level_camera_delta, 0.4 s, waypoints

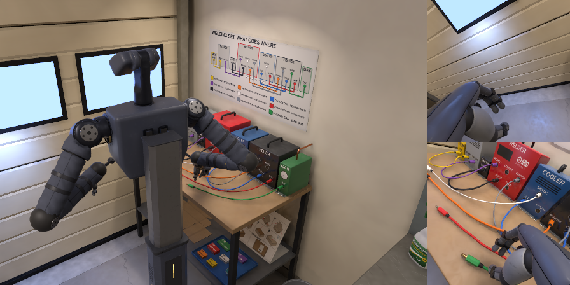R -62 1035 1669, -21 97 12, 47 0 88, 23, tips 15 28 124, 24 66 126, 6 66 125, -10 41 66, -22 39 60. L -557 952 1375, 0 98 19, 88 9 -46, 23, tips 15 -28 124, 23 -66 125, 6 -66 125, -10 -40 66, -21 -39 59. Base. Camera 1938, 1 44 90, 100 -3 0

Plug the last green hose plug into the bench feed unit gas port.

R471539515494505488501t500500500i500500500m500500500r500500499l500500500 L500500500500500500501t500500500i500500500m500500500r500500500l500500499 B500500500
